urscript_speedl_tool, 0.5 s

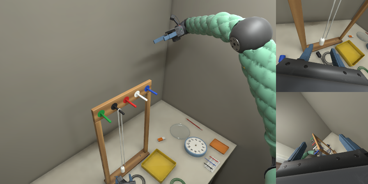R 125 340 959, -84 24 -48, -34 44 83, 110. L -74 931 499, -15 49 86, 99 0 17, 58. Base. Camera 1105, 0 59 81, 100 0 0

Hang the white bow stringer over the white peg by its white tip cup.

speedl(in_tool([0.000, 0.000, 0.000, 0.00, 0.00, 0.00]), a=5) # right
rq_move(0) # right
speedl(in_tool([-0.008, 0.007, 0.006, -0.02, -0.01, 0.01]), a=5) # left
rq_move(121) # left
set_base([0.000, 0.000, 0.000])
